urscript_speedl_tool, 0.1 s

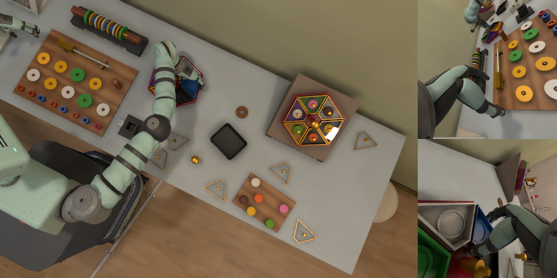R -46 1241 418, -6 97 -24, 96 0 -27, 68, tips 13 -1 104, 19 79 105, 6 79 105. L -653 1131 568, 0 100 0, -99 0 -10, 68, tips 13 1 104, 20 -79 105, 6 -80 105. Base. Camera 1279, 2 99 16, 100 -2 0

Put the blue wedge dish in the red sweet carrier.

speedl(in_tool([-0.011, 0.003, -0.035, 0.00, 0.00, 0.00]), a=5) # right
rq_move(37) # right
set_thumb([0.000, 0.000, 0.000]) # right
set_index([0.000, 0.000, 0.000]) # right
set_middle([0.000, 0.000, 0.000]) # right
speedl(in_tool([0.000, 0.000, 0.000, 0.00, 0.00, 0.00]), a=5) # left
rq_move(40) # left
set_thumb([0.000, 0.000, 0.000]) # left
set_index([0.000, 0.000, 0.000]) # left
set_middle([0.000, 0.000, 0.000]) # left
set_base([0.000, 0.000, 0.00])
